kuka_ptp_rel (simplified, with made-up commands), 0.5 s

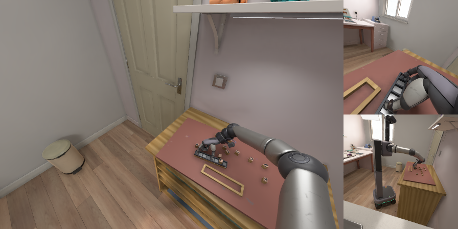R joints 92 45 55 63 -21 -70 -63, 493 -181 897, -49 23 -84, 44 90 -1, 42, tips 12 2 105, 12 76 106, 6 38 53, -9 36 47. Torso joints 805. Base. Head 0 40. Camera 136 -2 1488, 76 0 -64, 0 -100 0

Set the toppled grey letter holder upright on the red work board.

PTP_REL {A1 -0.01, A2 0.04, A3 -0.01, A4 -0.12, A5 0.01, A6 -0.12, A7 -0.08}
GRIP(26.6)
